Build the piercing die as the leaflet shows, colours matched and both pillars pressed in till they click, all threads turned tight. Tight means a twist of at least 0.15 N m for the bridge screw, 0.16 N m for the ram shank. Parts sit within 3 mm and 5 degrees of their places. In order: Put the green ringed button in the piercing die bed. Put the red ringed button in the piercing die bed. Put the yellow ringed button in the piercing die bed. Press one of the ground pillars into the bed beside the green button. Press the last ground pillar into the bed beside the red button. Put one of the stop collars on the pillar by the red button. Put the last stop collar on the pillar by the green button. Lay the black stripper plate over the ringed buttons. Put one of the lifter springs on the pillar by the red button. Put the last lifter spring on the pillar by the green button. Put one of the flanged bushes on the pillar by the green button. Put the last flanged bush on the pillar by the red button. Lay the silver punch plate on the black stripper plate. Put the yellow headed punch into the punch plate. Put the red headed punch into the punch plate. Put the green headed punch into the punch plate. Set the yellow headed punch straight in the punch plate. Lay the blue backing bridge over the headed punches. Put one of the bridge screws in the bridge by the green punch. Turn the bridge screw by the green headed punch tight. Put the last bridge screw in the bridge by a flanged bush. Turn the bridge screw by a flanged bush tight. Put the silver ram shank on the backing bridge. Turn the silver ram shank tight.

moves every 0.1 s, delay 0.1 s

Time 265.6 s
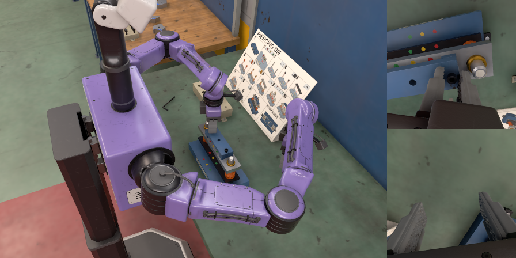C546 R574733442500600500446500416072e546682363 L511730477500600500489500599022e470685550

L500499500500421500500e500476502
L500499500500420500500
L500500500500420500500e500478500
L500499500500420500500
L500500500500421500500e499479500
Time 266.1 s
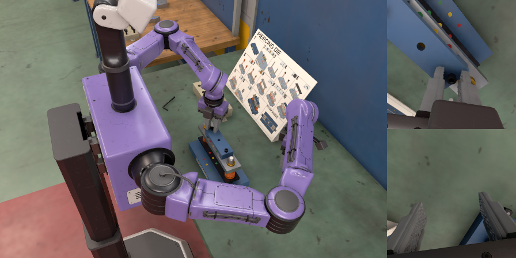C546 R574733442500600500446500416072e546682363 L511729477500600500408500539022e470675550

L500499500500421500500
L500500500500421500500e498479500
L499499500500421499500
L499500500500421499500e498478497
L499499500500421500500
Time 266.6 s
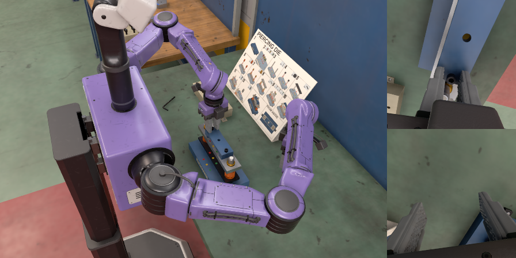C546 R574733442500600500446500416072e546682363 L511729477500600500420500440022e470667550

L500500500499420500500e498476495
L500499500499420500500e498476495
L500500500500420500500
L500499500500421500500e498476493
L500500500500421500500
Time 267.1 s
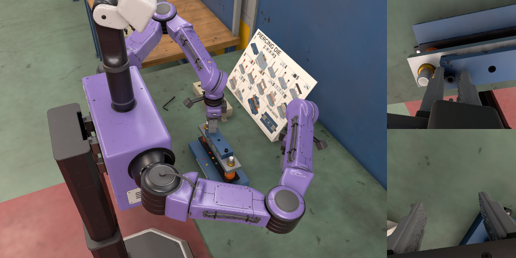C546 R574733442500600500446500416072e546682363 L511729477500600500513500401022e469657548

L500499500500421500500e497476492
L500499500500421500500
L500499500500421500500
L499500500500424500500e495453475
L500500500500444499500
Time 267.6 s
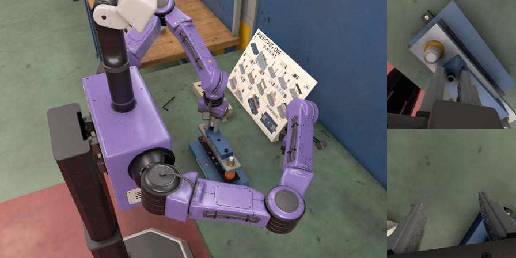C546 R574733442500600500446500416072e546682363 L511729477500600500592500462022e469646544

L500499500500470499478e495468481
L500499500500509500500e497486491
L500500501500542500500
L500500501500565500500e501516511
L500500500500575500500
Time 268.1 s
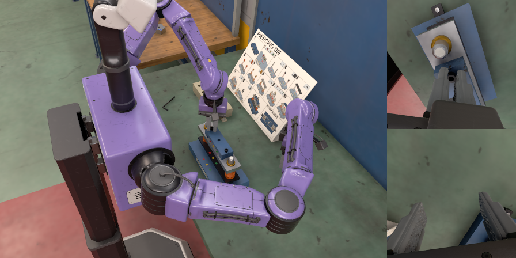C546 R574733442500600500446500416072e546682363 L511729477500600500597500475012e467636537

L500500500500578500500e503529518
L501500500500579500500
L501500500500579500500e503531516
L501500500500580500500
L501500500500579500500e503530512
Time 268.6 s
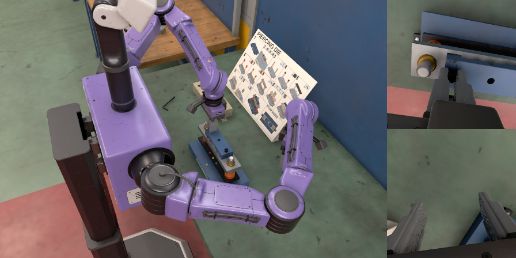C546 R574733443500600500446500416072e546682363 L511729477500600500528500404012e468645543

L501500499500579500500
L501500499500579500500e502530511
L501500499500579500500
L501500499500580500500e502528508
L501500498500580500500
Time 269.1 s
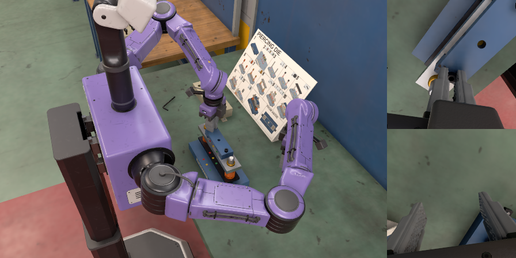C546 R574733443500600500446500416072e546682363 L511729478500600500431500428012e469656548

L501500498500580500500e502525505
L501500498500579500500
L500500498500579500500e502527503
L500500498500579500500
L500500498500579500500e500527504
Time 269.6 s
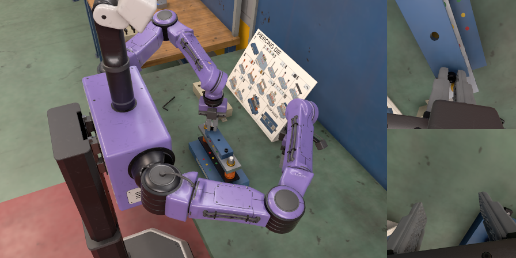C546 R574733443500600500446500416072e546682363 L511729478500600501403500524012e470665550

L500500498500579501500
L499500498500580501500e501527502
L499500498500580501500
L499500498500580501500e501526500
L499500499500579501500
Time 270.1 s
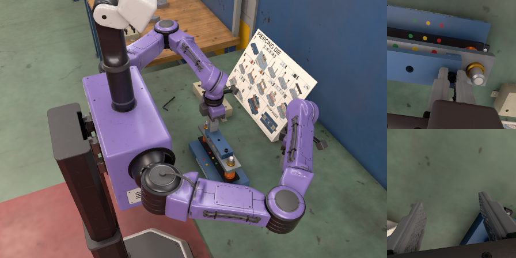C546 R575733442500600500446500416072e546682363 L512729477500600501473500596012e470675550

L499500499500579500500e500527498
L499500499500579500500
L499501499500579500500e499526498
L499501500500579500500e500526495
L499501500500580501500e499532495
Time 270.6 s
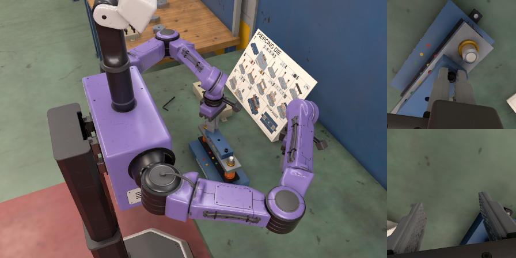C546 R575733442500600500446500416072e546682363 L512729477501600500570499571012e470684550

L499501500500579501500
L500501500500574501500e500531492
L500501500500569500500e499537488
L500501500500556500500e498545484
L500501500500537500500
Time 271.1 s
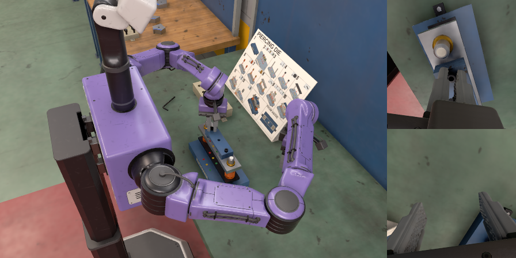C546 R574733442500600500446500416072e546682363 L511729477500600500598500480012e470695547

hold
L501501500
hold
hold
hold
L501501500500476500510e500496502
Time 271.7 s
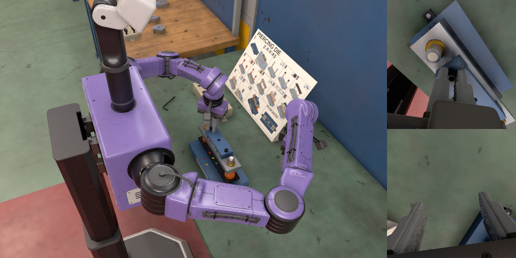C546 R574733442500600500446500416072e546682363 L511729477500600500590500457012e470704544

L501500500500453500500
L501500500500432499500e500480509
L500499500500424499500
L499499500499421499500e499475510
L499499500499421499500
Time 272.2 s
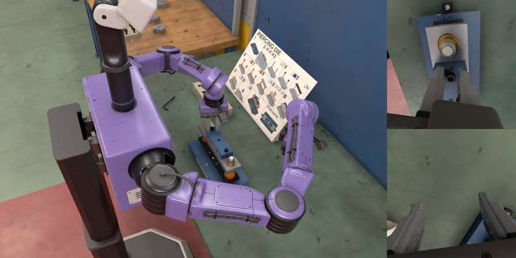C546 R575733442500600500446500416072e546682363 L511730477500600501598500522022e470699546

L500500500499420500500e500474508
L500500500499421500500
L500500500500421500500e501474505
L500499500500421500500
L499499500500421500500e501476502
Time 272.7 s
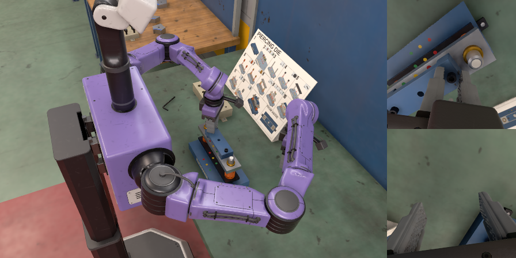C546 R575733442500600500446500416072e546682363 L511730477500600500529500596022e470688549

L500499500499420500500
L500499500499420500500e498477504
L500499500500420500500
L500499500500421500500e500478501
L500499500500421500500
